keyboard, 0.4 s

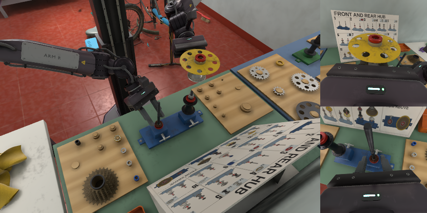R -12 561 374, 51 72 -47, -68 0 -74, 41. L 124 412 469, 24 21 -95, -97 0 -25, 24. Base. Camera 653, 0 80 61, 100 0 0

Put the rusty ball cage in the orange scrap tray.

R> d7 f11 s7 L> x23
